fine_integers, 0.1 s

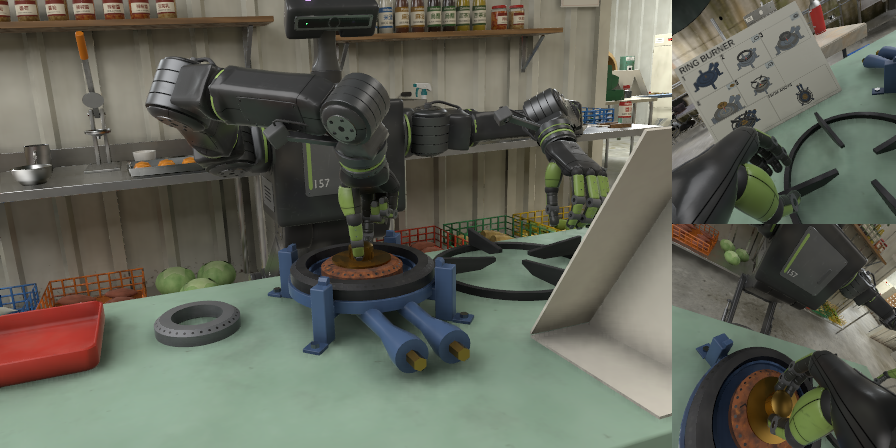R 462 -101 92, 1 0 -100, -89 46 -1, 25, tips 15 25 124, 24 65 125, 6 65 125, -9 40 58, -21 39 53. L 430 274 74, 14 -21 -97, -99 0 -15, 32, tips 15 -23 124, 21 -71 125, 4 -70 125, -12 -71 121, -27 -73 110. Base. Camera 1195 -368 325, -92 29 -25, 31 95 -5
46208,-10110,9152,-16323,26759,-56,2547,1523,2457,12416,2357,6481,12472,636,6527,12460,-943,3976,5829,-2094,3911,5299,42964,27386,7438,21520,-21872,3964,3207,1526,-2323,12400,2148,-7061,12545,397,-7000,12496,-1229,-7076,12109,-2712,-7277,10955,0,0,0

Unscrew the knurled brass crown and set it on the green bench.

45941,-10048,8973,-22700,21733,-118,1079,1546,4402,11897,2292,5722,12293,625,5846,12236,-950,4082,5719,-2092,4013,5175,42939,27441,7461,21516,-21874,3987,3204,1526,-2299,12394,2146,-7124,12543,335,-7074,12501,-1231,-7156,12111,-2707,-7296,10955,-7,-1,-3
